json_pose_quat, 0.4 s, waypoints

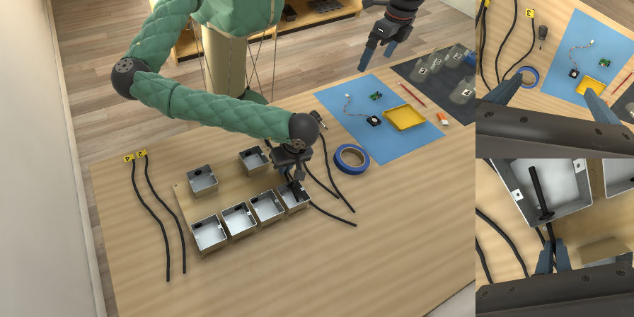R 804 -423 840, -9 3 -100, -32 -95 0, 7. L 767 -87 1082, 0 0 -100, 0 100 0, 110. Camera 1070 -815 1539, -45 35 -82, 59 81 2
{"right": {"position": [0.804, -0.423, 0.840], "rotation": [0.007, -0.985, 0.164, 0.044], "gripper": 0.007}, "left": {"position": [0.767, -0.087, 1.082], "rotation": [0.001, 0.000, -1.000, -0.001], "gripper": 0.110}}

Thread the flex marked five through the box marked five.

{"right": {"position": [0.816, -0.425, 0.843], "rotation": [0.013, -0.978, 0.191, 0.077], "gripper": 0.000}}
